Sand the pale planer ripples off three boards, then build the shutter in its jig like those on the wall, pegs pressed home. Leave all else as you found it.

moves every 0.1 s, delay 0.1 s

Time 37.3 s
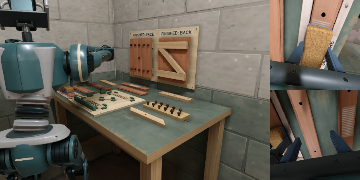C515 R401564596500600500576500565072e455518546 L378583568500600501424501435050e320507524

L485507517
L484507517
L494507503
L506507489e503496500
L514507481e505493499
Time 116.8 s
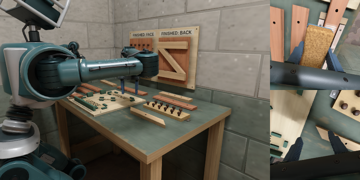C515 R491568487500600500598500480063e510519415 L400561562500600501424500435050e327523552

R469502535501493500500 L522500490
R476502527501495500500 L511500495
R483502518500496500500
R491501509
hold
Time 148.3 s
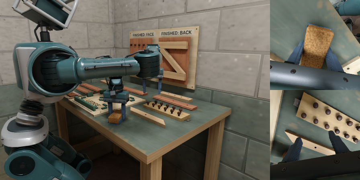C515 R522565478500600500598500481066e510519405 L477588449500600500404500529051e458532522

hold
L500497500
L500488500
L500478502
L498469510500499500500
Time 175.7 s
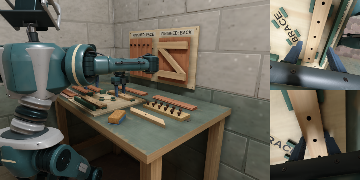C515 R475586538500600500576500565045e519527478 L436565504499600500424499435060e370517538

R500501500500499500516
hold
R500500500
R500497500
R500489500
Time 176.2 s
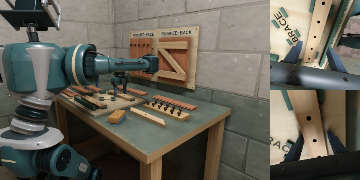C515 R475586538500600500576500566061e519527478 L436565504499600500424499435060e370517538

R501480499
R505470493
R510465485
R518474473e511488468
R525487463
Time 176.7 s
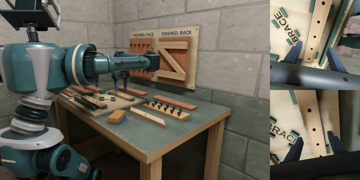C515 R477574535500600500575500566061e521523474 L436565504499600500424499435060e370517538

R528496458
R529499457
R529500457
R529500457
R529500457
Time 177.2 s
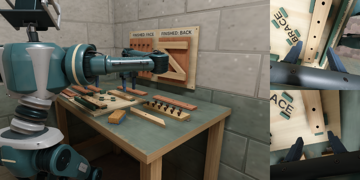C515 R492571513500600500575500566061e526523447 L436565504499600500424499435060e369517538

R529500456
R529500456
R529500457
R528500459
R526500462500501499500e479505460
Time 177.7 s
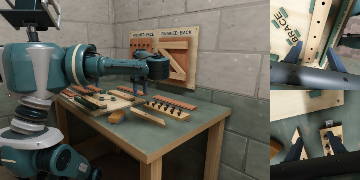C515 R508571490500600500575500566061e520524417 L436565504499600500424499435060e369517538

R520500470
R513500479
R507500490499500500500
hold
R500500500
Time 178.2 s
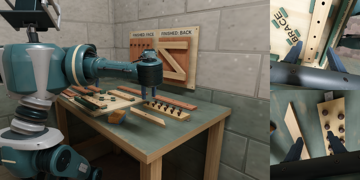C515 R517571476500600501576500565061e513525402 L436565504499600500424499435060e370517538

hold
hold
B500504500
B501510500
L499500500500500499500 B503517499
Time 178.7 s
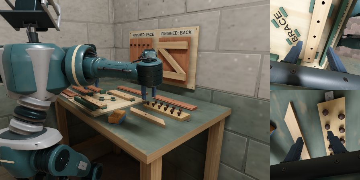C515 R516571476500600500576500565061e512525402 L436565505499600500424499435060e369517538

B504523499
B504528499
B504531499
B505533499
B505534499
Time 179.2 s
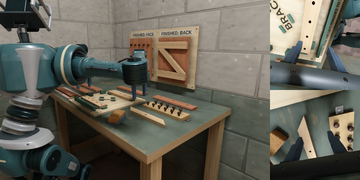C515 R501571481500600500576500565061e496525408 L421565510500600500424500435060e354517544

B505533499
B504530499
B504526500
B503520500
B502514500
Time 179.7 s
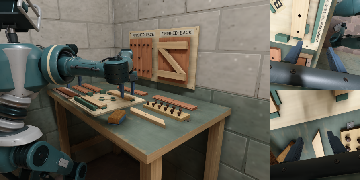C515 R487571487500600500576500565061e482525413 L406565515500600500424500435060e339517550

B501507499
hold
hold
hold
hold
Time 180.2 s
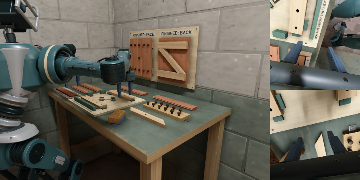C515 R485571487500600500576500565061e480525413 L405565516500600500424500435060e338517550

R501500499500500500492
R507500492
R514501484
R522501474
R529501467
R533501462e480503479
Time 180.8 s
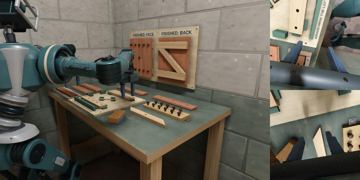C515 R493571478500600500576500564053e474525405 L405565516500600500424500435060e338517550

R534501461e483504483
R534502462e486502487
R531502465e489500490
R522505474e492500493
R513508485e497502498
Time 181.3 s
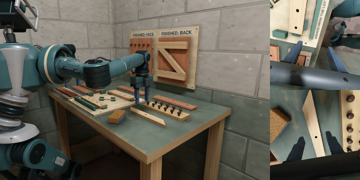C515 R510572459500600501576500564053e467526399 L405565516500600500424500435060e338517550

R506506494
hold
hold
hold
hold
R499510499
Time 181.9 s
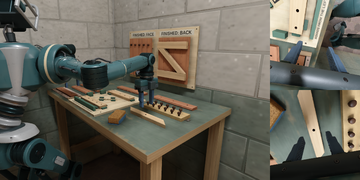C515 R512574457500600500576500565053e467526398 L405565516500600500424500435060e338517550

R498520499
R498526498
R499527499
R500524499e499505499
R500520500e500506500
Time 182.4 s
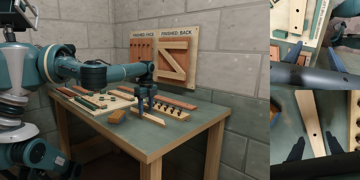C515 R512586456500600500576500565053e466528398 L405565516500600500424500435060e338517550

R500511500499500500500
R500503500
hold
hold
R500500500500500500460
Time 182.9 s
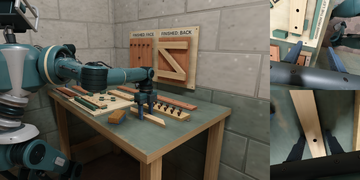C515 R512590456500600499576500565053e466528398 L405565516500600500424500435060e338518550

R500500500500500500460
R500500500500500500460
R500500500500500500460
hold
hold
R500498500
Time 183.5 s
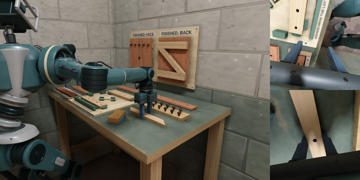C515 R512590456500600499576500565035e466528398 L405565516500600500424500435060e338518550

R500490500
R499480501
R497468503e500497500
R494460507500499500500e501496500
R485465519501494500500e506496505
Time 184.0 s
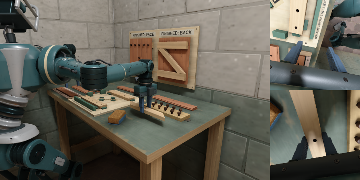C515 R510577457500600500576500565035e466526398 L405565516500600500424500435060e338517550

R475477530500490501500e511497509
R470489537500488501500e515498514
R468497539500488500500e517499517
R467500540500488500500e519499519
R467500540501488500500e520499522
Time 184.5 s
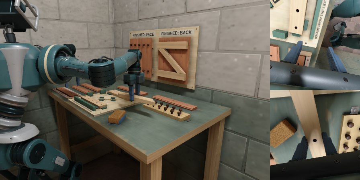C515 R495571476500600499561500579035e474525405 L405565516500600500424500435060e338517550

R467500540501488501500e522500527
R466500540500488501500
R467500539500488500500
R467500540501487500500
R467500540501487501500
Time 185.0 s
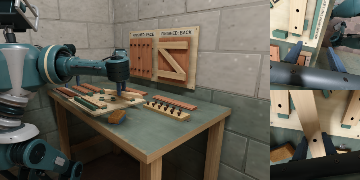C515 R476571497501600500541500591035e486524424 L405565516500600500424500435060e338517550

R466500539500488501500
R466500539500488500500
R467502539500488500500
R472509534501490500500
R478517527501492501500
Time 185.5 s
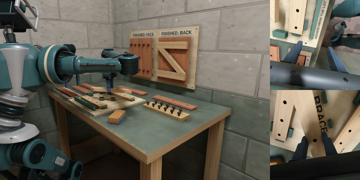C515 R460572516501600499521501598035e493524447 L405565516500600500424500435060e338517550

R487520515500495501500
R496519505
R500512500
hold
hold
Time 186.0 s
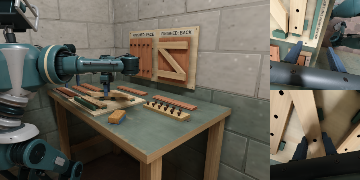C515 R456580521500600500516500599035e494526457 L405565516500600500424500435060e338517550

hold
R501500501500500499500
R502502502500501498500
R502504503500501497500
R501504502500500497500
R499503500500500497500
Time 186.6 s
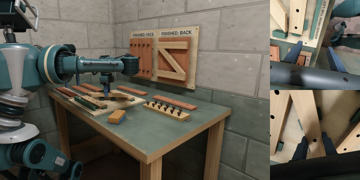C515 R456581522503600500517500599035e494526459 L405565516500600500424500435060e338517550

R497502497
R497501497
R498502499500500502500
R499503500501500503500
R499503501502500503500
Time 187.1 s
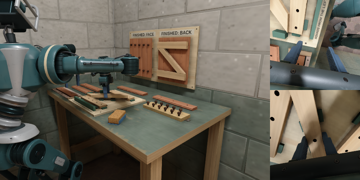C515 R455583522503600500517499599035e494526458 L405565516500600500424500435060e338517550

R499504501504500502500
R500504502506500501500
R501503501505500500500
R500503500
R501502499
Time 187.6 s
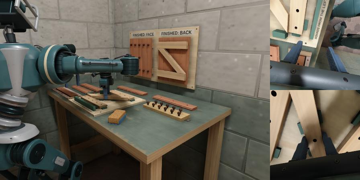C515 R455584522501600507517493598035e494526455 L405565516500600500424500435060e338517550

R502501497
R503501496500500500500
R502501498499500500500
R501502499497500500500
R500503500494500501500
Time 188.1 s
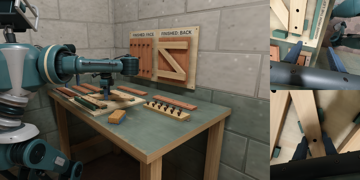C515 R456585521501600506516494598035e494526454 L405565516500600500424500435060e338517550

R499504501494500501500
R499503501496500501500
R499502501
hold
hold
R499501501501500501517 L492500502
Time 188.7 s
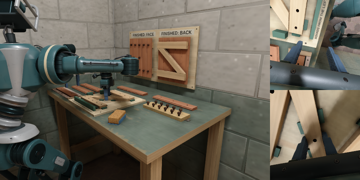C515 R456586521501600500517500599035e494527458 L405565516500600500424500435060e338517550

L484500505
R500500500 L476500508
R500497500 L471500509
R500488500500500500500 L474500508
R499479502 L482500506
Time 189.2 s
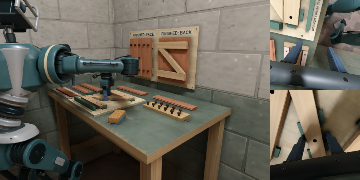C515 R456586522500600500517500599052e494527457 L395565519500600500424500435060e328518554

R495471509500502500500e501492513 L491500503
R490467520500505500500e500491527
R484477532500508500500e497495542
R478492542499511500500e493498552 Le500501500
R476500547500512500500 L500500500
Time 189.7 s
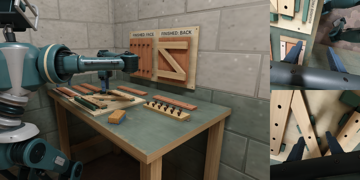C515 R450572532500600500525500597052e492524474 L390565520500600500424500435060e324518556

R476501548500512500500
R476501547500512500500
R475502547501512500500
R476502547501512500500
R476502547501512500500
